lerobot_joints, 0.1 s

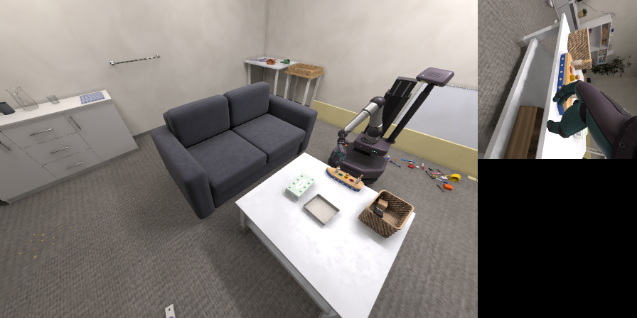R joints 34 28 10 102 -111 -36 27, 596 -133 498, 51 -24 -83, 48 88 4, 41, tips 15 19 125, 24 75 126, 6 75 125, -10 40 66, -21 39 60. Torso joints 175. Base. Camera 1915 5 1475, -51 -53 -67, -70 71 -3
{"j1.pos": 34.2, "j2.pos": 28.2, "j3.pos": 10.2, "j4.pos": 102.4, "j5.pos": -111.1, "j6.pos": -35.7, "j7.pos": 26.9, "grip.pos": 43, "thumb_x.pos": 15.0, "thumb_y.pos": 18.8, "thumb_z.pos": 124.5, "index_x.pos": 24.0, "index_y.pos": 74.7, "index_z.pos": 125.7, "middle_x.pos": 6.3, "middle_y.pos": 74.7, "middle_z.pos": 125.1, "ring_x.pos": -10.1, "ring_y.pos": 40.3, "ring_z.pos": 65.9, "little_x.pos": -21.1, "little_y.pos": 39.2, "little_z.pos": 59.7, "t1.pos": 175.1, "forward.pos": 0.0, "left.pos": 0.0, "turn_left.pos": 0.0}

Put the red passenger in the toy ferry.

{"j1.pos": 40.7, "j2.pos": 36.1, "j3.pos": 13.1, "j4.pos": 103.8, "j5.pos": -103.7, "j6.pos": -34.0, "j7.pos": 11.5, "grip.pos": 43, "thumb_x.pos": 15.1, "thumb_y.pos": 18.9, "thumb_z.pos": 124.5, "index_x.pos": 24.0, "index_y.pos": 74.8, "index_z.pos": 125.7, "middle_x.pos": 6.3, "middle_y.pos": 75.3, "middle_z.pos": 125.0, "ring_x.pos": -10.1, "ring_y.pos": 40.3, "ring_z.pos": 66.0, "little_x.pos": -21.6, "little_y.pos": 39.1, "little_z.pos": 59.1, "t1.pos": 174.8, "forward.pos": 0.1, "left.pos": 0.1, "turn_left.pos": 0.0}
